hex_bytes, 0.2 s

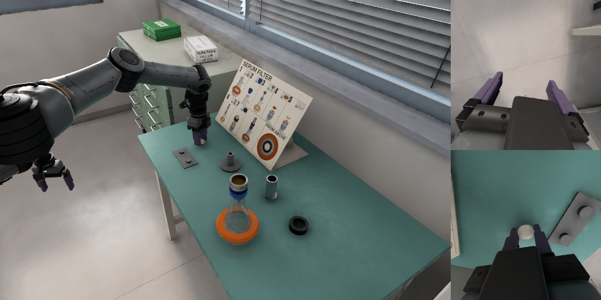R -108 710 968, 0 100 1, -49 1 -87, 34. L -682 839 830, 0 100 0, 100 0 7, 94. Base. Camera 1478, -1 62 78, 100 1 0

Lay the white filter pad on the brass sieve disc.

8D88C76C4800800800AFA800800800800800800000800800800
